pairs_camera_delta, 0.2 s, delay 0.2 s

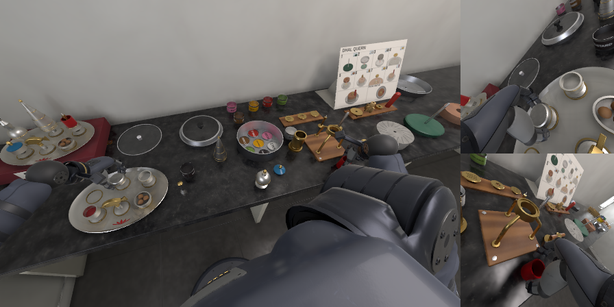R 470 28 691, 0 62 79, 57 -65 51, 50, tips 15 14 124, 24 79 126, 6 79 125, -10 40 66, -21 39 60. L -424 93 635, -2 62 79, -12 78 -61, 51, tips 15 -12 124, 24 -78 126, 6 -76 125, -10 -43 56, -22 -41 51. Base. Head -34 52. Camera 604, 0 -62 -79

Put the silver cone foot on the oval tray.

R: position x=+0 y=+0 z=+0 grip=-13 thumb thumb_x=+0 thumb_y=+6 thumb_z=+0 index index_x=+0 index_y=-8 index_z=+0 middle middle_x=+0 middle_y=-8 middle_z=+0 ring ring_x=+0 ring_y=+0 ring_z=+0 little little_x=+0 little_y=+0 little_z=+0 | L: position x=+1 y=+0 z=+0 grip=+15 thumb thumb_x=+0 thumb_y=+8 thumb_z=+0 index index_x=+0 index_y=-10 index_z=+0 middle middle_x=+0 middle_y=-11 middle_z=+0 ring ring_x=+0 ring_y=+1 ring_z=+2 little little_x=+1 little_y=+0 little_z=+0 | base forward=+0 left=+0 turn_left=+0.0
